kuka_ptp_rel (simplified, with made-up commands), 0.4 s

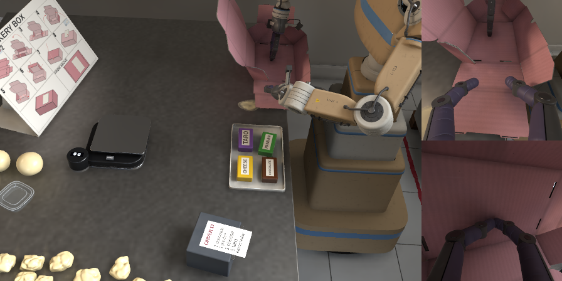R joints 69 24 -88 97 -64 -20 64, 375 -78 16, 11 33 -94, -3 94 33, 0, tips 0 -2 143, 0 7 147. L joints 32 46 -48 94 -55 13 118, 357 133 45, 6 -84 -53, -100 -7 0, 42, tips 0 29 146, 0 -29 147. Torso joints 495. Base. Camera 538 1418 1114, 3 -69 -72, -100 -5 2

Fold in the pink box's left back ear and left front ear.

R: PTP_REL {A1 0.01, A2 -0.04, A3 0.00, A4 -0.20, A5 0.04, A6 0.11, A7 -0.14}
L: PTP_REL {A1 -13.82, A2 5.94, A3 2.00, A4 12.45, A5 7.70, A6 -4.29, A7 -0.98}
L: GRIP(41.2)
